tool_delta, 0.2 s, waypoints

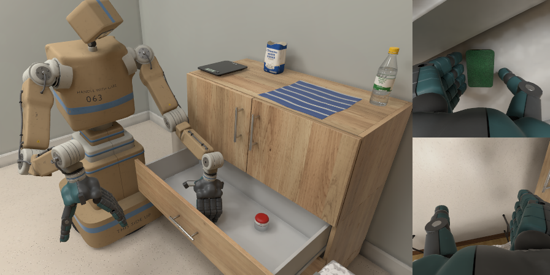R -382 754 746, 15 98 -13, 90 -8 43, 156, tips 0 -96 181, 43 93 184, 14 93 184, -14 93 184, -43 93 184. L -15 973 1047, -16 98 -9, -29 4 96, 82, tips 0 55 180, 43 -53 183, 14 -53 183, -14 -53 183, -43 -53 183. Camera 1013, 0 49 87, 100 0 0

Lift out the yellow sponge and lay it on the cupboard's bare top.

R500499500500499500500t500500500i500500500m500500500r500500500l500500500 L499499502500500501472t500486500i500515500m500515500r500515500l500515500
